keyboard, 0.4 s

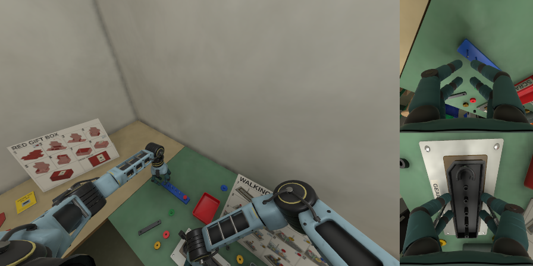R -4 740 81, 0 100 -1, 59 1 81, 49, tips 19 -33 130, 19 32 131, -19 32 131, -19 -32 131. L -211 697 392, 1 99 -14, 100 0 8, 13, tips 19 15 131, 19 -15 131, -19 -15 131, -19 15 131. Base. Camera 779, 0 66 75, 100 0 0

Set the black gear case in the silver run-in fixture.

R> a1 f7 x15
